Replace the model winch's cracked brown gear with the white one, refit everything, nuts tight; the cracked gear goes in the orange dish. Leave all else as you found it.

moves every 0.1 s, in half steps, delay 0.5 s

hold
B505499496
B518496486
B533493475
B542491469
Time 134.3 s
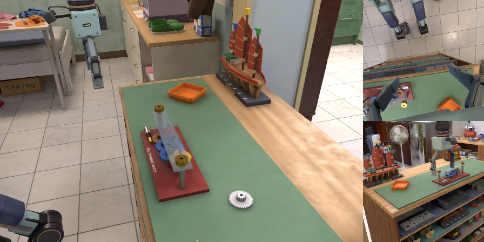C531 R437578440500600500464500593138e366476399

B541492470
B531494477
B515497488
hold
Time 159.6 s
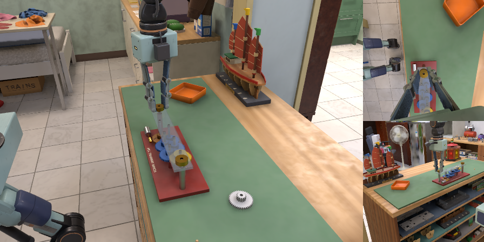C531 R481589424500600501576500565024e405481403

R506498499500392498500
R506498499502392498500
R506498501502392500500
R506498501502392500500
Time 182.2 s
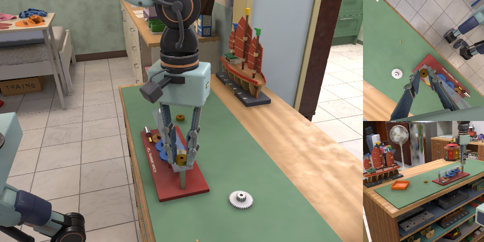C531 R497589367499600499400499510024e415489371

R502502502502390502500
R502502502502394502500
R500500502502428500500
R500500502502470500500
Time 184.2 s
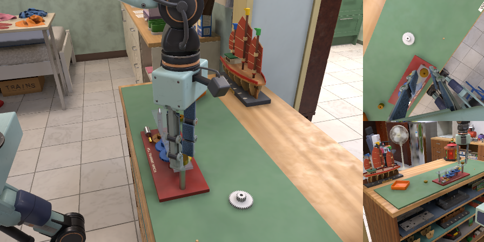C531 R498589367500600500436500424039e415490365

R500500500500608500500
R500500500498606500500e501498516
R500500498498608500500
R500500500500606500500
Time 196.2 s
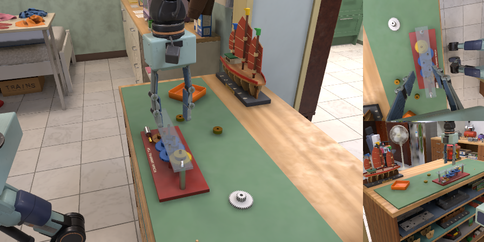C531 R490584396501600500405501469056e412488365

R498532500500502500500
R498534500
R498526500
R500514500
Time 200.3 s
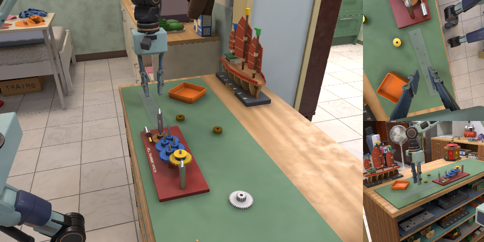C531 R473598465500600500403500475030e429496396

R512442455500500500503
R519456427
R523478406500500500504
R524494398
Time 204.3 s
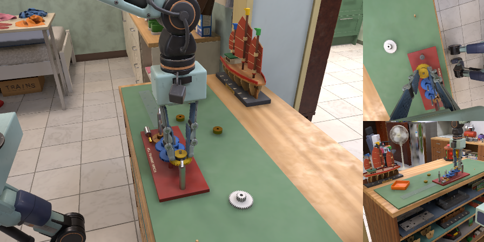C531 R496594379500600500404500474028e416494358

R500464500
R509448502e492496501
R521442504
R548456507
R576478513
R582518513
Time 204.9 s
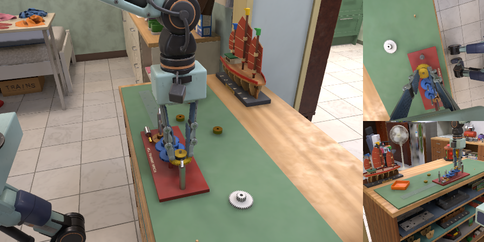C531 R496592379500600500403500474028e415492359

R574552513
R552578509
R532592506
R515586503
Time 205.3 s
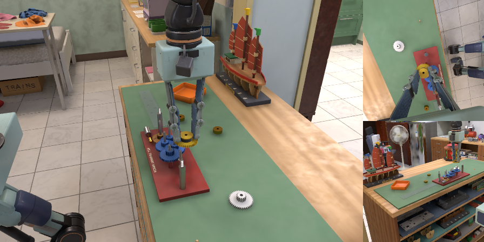C531 R503581380500600500404500474028e422497360

R506568501
R500546500
R500528500
hold
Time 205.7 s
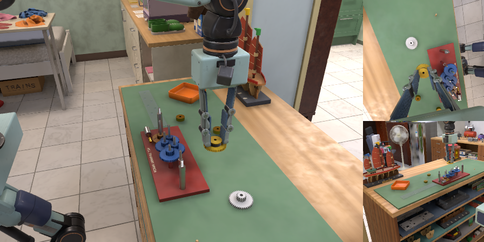C531 R517593383499600500403499474028e434508362

R500504500
hold
hold
R500500500500500500516
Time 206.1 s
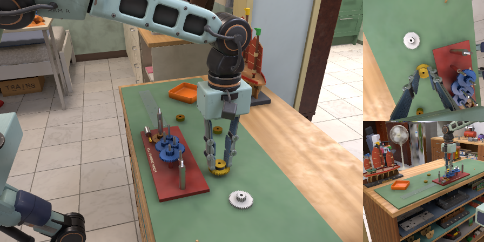C531 R518606383500600500403500474028e437511361

hold
hold
hold
hold
hold
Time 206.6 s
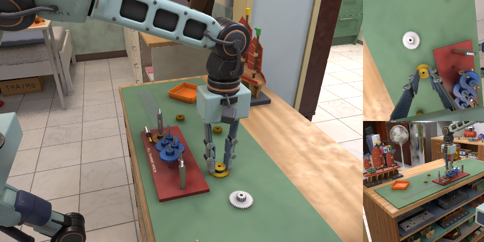C531 R518607383500600500403500474028e437511361

R500488500
R500468500e493494497
R492440499
R480414500
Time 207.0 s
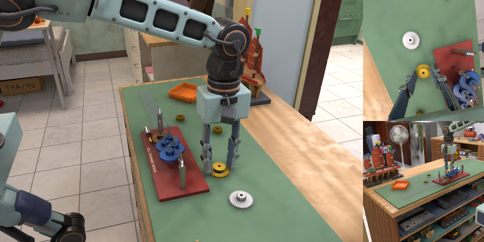C531 R518607383500600500403500474044e437511361

R456410504500500500495
R426434505
R405462505500500502492
R401484506
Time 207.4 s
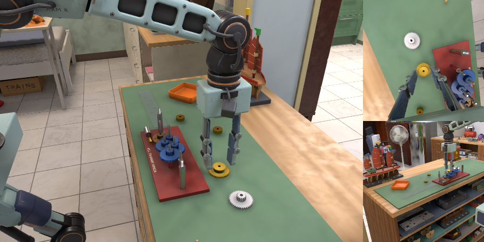C531 R518600383500600500403500474044e435509360

R418498507e435456500
R444500504
R470502501
R488502502
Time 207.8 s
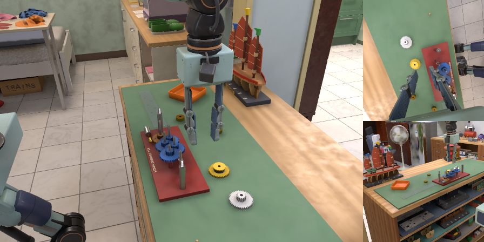C531 R503585384501600499404501474036e420495361

hold
hold
hold
R502514498
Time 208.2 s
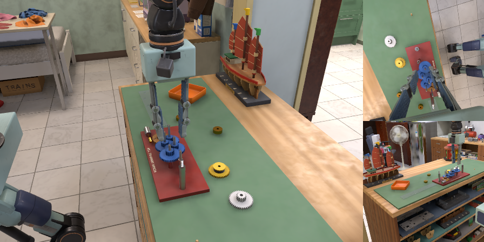C531 R490585385501600499404501474036e409488362

R500530498
R500542500
R500542500
R500534500
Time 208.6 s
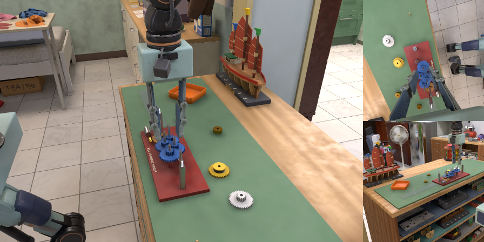C531 R490585385500600500404500474036e410488362

R500522500
R500510500
hold
hold
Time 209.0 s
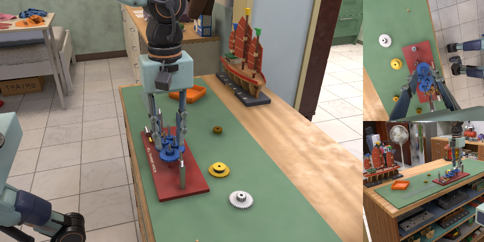C531 R490593385500600500404500474036e412490360

R500498500500500500473
hold
hold
hold
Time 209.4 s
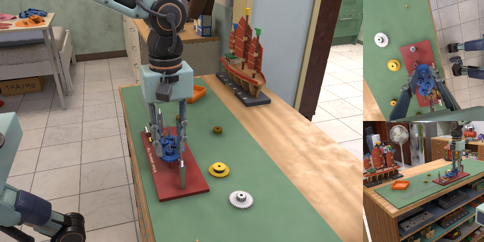C531 R490596385500600500404500474036e413491360

hold
hold
hold
hold
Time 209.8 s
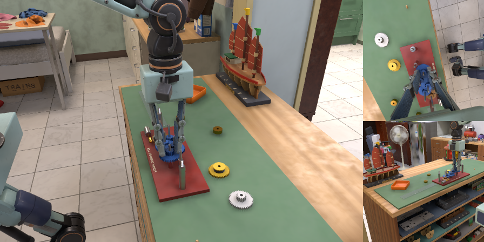C531 R490596385500600500404500474017e413491360

R500482498
R500464498
R501446496
R508440488
R524448465
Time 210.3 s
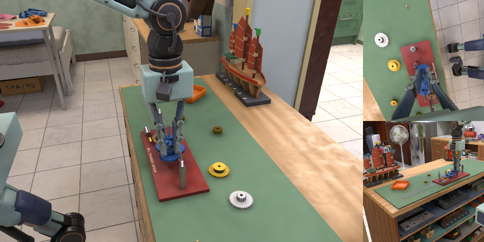C531 R490596385500600500404500474016e413491360

R539464444
R551484424
R556496417e536540463
R555500421e536542465
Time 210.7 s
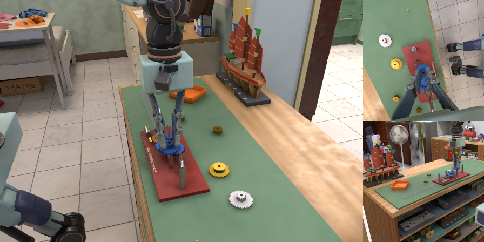C531 R490587384500600500404500474016e410488362

R548504430
R535522449
R526548463
R516576477
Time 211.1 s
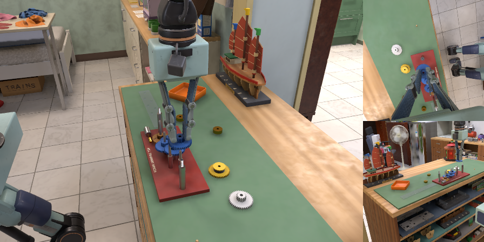C531 R499580371500600500404500474016e416494356

R508590488
R503586495
R502572500
R500546500
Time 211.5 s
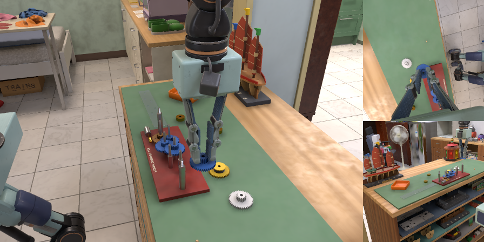C531 R508584357499600500404499474016e423502351

R500526500
R498510500
hold
hold
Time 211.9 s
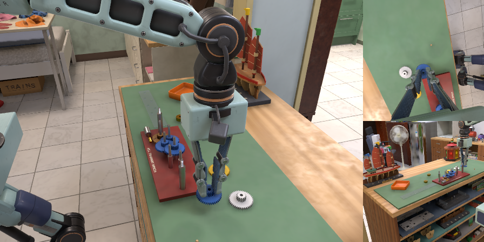C531 R510602355500600500404500474016e427508348

R500502500500500500518
hold
hold
hold
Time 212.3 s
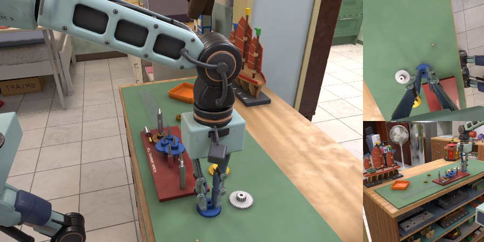C531 R510607355500600500404500474016e427509348

hold
hold
R500488500
R500470500
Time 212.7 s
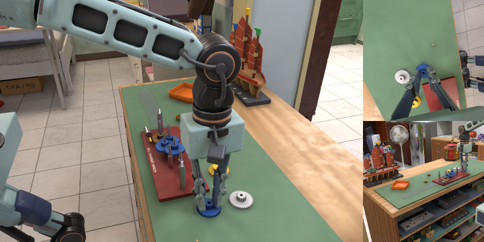C531 R510607355500600499404500474031e427509348

R500442500e486486503
R497416505
R493412516
R487428531
